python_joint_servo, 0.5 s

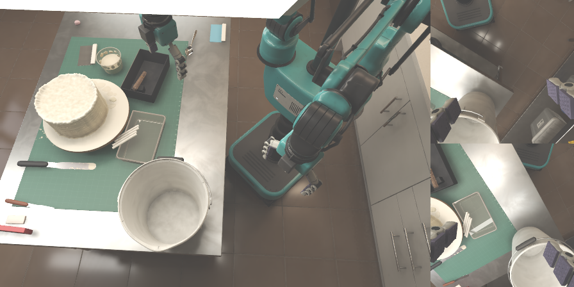R joints 0 21 72 0 90 0, 569 -181 502, 0 0 -100, 0 100 0, 116. L joints 8 14 85 0 90 -8, 540 253 441, 0 0 -100, 0 100 0, 116. Torso joints 272. Camera 834 316 1140, -28 -32 -91, -74 67 0
right.servo_j([0.006, 0.358, 1.261, 0.000, 1.570, -0.005])
right.gripper.move(0.116)
left.servo_j([0.147, 0.244, 1.487, 0.000, 1.568, -0.147])
left.gripper.move(0.116)
torso.move(0.272)

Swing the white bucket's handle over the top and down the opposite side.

right.servo_j([0.005, 0.360, 1.257, 0.000, 1.570, -0.005])
left.servo_j([0.147, 0.246, 1.484, 0.000, 1.569, -0.146])
torso.move(0.221)
